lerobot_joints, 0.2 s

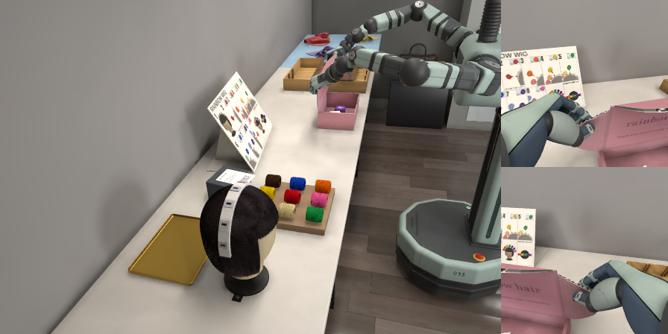R joints 124 38 43 80 16 -14 -2, 668 -181 198, 11 69 -72, 97 -23 -7, 0, tips 12 34 104, 18 44 105, 4 45 105, -11 47 102. L joints 107 39 80 81 43 0 -12, 660 122 204, 11 -68 -72, -96 -25 9, 0, tips 13 -37 102, 17 -47 104, 3 -49 105, -10 -53 102. Torso joints 641. Base. Camera 377 1671 769, 32 -80 -51, -94 -33 -8
{"right_j1.pos": 124.1, "right_j2.pos": 38.1, "right_j3.pos": 42.7, "right_j4.pos": 80.3, "right_j5.pos": 16.1, "right_j6.pos": -14.4, "right_j7.pos": -1.7, "right_grip.pos": 0, "right_thumb_x.pos": 12.0, "right_thumb_y.pos": 33.6, "right_thumb_z.pos": 103.9, "right_index_x.pos": 17.6, "right_index_y.pos": 43.5, "right_index_z.pos": 104.7, "right_middle_x.pos": 4.0, "right_middle_y.pos": 45.4, "right_middle_z.pos": 105.1, "right_ring_x.pos": -10.6, "right_ring_y.pos": 47.5, "right_ring_z.pos": 102.0, "left_j1.pos": 106.9, "left_j2.pos": 39.4, "left_j3.pos": 80.4, "left_j4.pos": 81.4, "left_j5.pos": 43.3, "left_j6.pos": -0.2, "left_j7.pos": -11.7, "left_grip.pos": 0, "left_thumb_x.pos": 12.6, "left_thumb_y.pos": -36.6, "left_thumb_z.pos": 101.6, "left_index_x.pos": 17.4, "left_index_y.pos": -47.0, "left_index_z.pos": 104.0, "left_middle_x.pos": 3.0, "left_middle_y.pos": -49.5, "left_middle_z.pos": 104.8, "left_ring_x.pos": -10.4, "left_ring_y.pos": -52.5, "left_ring_z.pos": 101.5, "t1.pos": 641.0, "forward.pos": 0.0, "left.pos": 0.0, "turn_left.pos": 0.0}

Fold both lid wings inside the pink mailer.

{"right_j1.pos": 127.2, "right_j2.pos": 36.2, "right_j3.pos": 43.0, "right_j4.pos": 85.0, "right_j5.pos": 24.0, "right_j6.pos": -7.8, "right_j7.pos": 7.9, "right_grip.pos": 0, "right_thumb_x.pos": 14.9, "right_thumb_y.pos": 49.3, "right_thumb_z.pos": 97.0, "right_index_x.pos": 16.9, "right_index_y.pos": 35.9, "right_index_z.pos": 101.5, "right_middle_x.pos": 3.5, "right_middle_y.pos": 40.2, "right_middle_z.pos": 102.8, "right_ring_x.pos": -10.3, "right_ring_y.pos": 44.5, "right_ring_z.pos": 100.9, "left_j1.pos": 108.9, "left_j2.pos": 37.1, "left_j3.pos": 80.6, "left_j4.pos": 84.5, "left_j5.pos": 50.5, "left_j6.pos": 6.4, "left_j7.pos": 0.5, "left_grip.pos": 0, "left_thumb_x.pos": 14.4, "left_thumb_y.pos": -45.4, "left_thumb_z.pos": 97.8, "left_index_x.pos": 16.6, "left_index_y.pos": -41.0, "left_index_z.pos": 102.3, "left_middle_x.pos": 3.3, "left_middle_y.pos": -45.2, "left_middle_z.pos": 103.1, "left_ring_x.pos": -10.3, "left_ring_y.pos": -52.5, "left_ring_z.pos": 101.3, "t1.pos": 640.9, "forward.pos": 0.0, "left.pos": -0.1, "turn_left.pos": 0.0}
